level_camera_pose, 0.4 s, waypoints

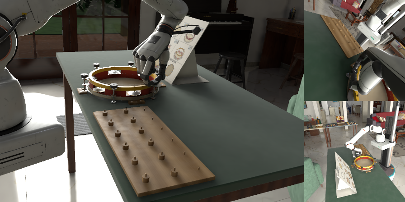R 27 372 1055, 0 100 -1, -62 -1 -79, 7, tips 23 45 154, 27 84 156, 9 64 89, -14 61 79, -31 60 72. Base. Camera 426, 2 38 92, 100 -6 0
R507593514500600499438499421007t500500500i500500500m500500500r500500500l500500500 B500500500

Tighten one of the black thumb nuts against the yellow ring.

R507593514499600500407500463000t504516494i502485492m500499500l501500500
